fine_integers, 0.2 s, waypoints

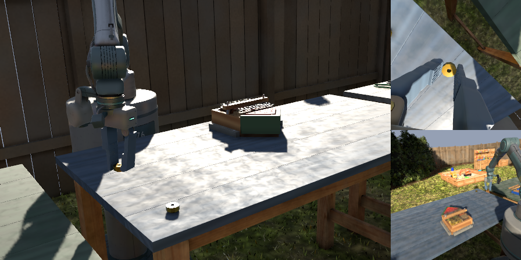R 528 -366 833, -5 -2 -100, -97 -23 6, 28. Base. Camera 1367 -916 1191, -68 68 -28, 71 70 -5
52772,-36559,83348,24269,-19165,-480,2845,0,0,0

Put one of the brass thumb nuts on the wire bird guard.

52081,-33293,87425,25205,-17882,-568,4,12,-5,0
